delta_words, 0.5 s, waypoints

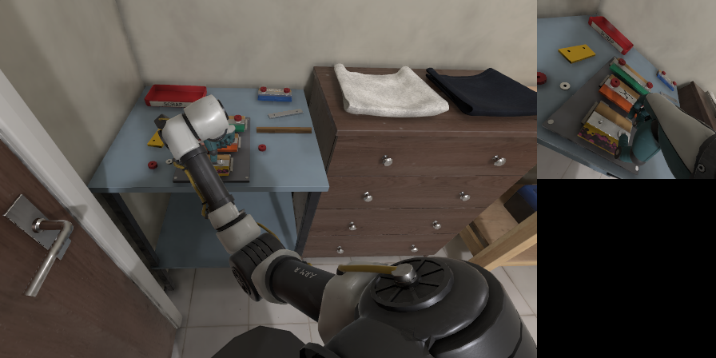R -129 490 543, 0 100 0, -4 0 100, 19, tips 17 23 107, 17 71 107, 6 44 74, -10 41 66, -21 39 59. Base. Head -39 44. Camera 556, 3 73 68, 100 -4 0

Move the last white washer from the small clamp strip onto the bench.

R right 14 down 2 near 3 tipaway 0 open 1t500500500i500500500m500500500r500500500l500500500 B500500500 E501500
